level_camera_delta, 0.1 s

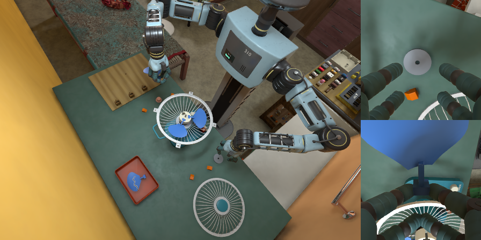R -17 680 542, 12 98 -13, 82 -3 57, 11, tips 19 -13 130, 19 14 130, -19 5 127, -19 -5 127. L 337 866 240, 0 100 0, 81 0 -58, 39, tips 19 28 132, 19 -28 132, -19 -27 131, -19 28 131. Base. Camera 971, 10 89 43, 99 -11 0

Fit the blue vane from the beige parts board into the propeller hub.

R541501447503501502489t500520490i500467480m500479486r500521486 L503532500500500500501i500500500m500500500r500500500 B500500500
